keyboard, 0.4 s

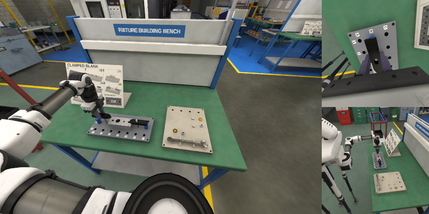R -347 464 413, 0 100 0, 14 0 99, 28. Base. Head 8 44. Camera 548, 0 70 72, 100 0 0

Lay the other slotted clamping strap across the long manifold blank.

> f20 x27
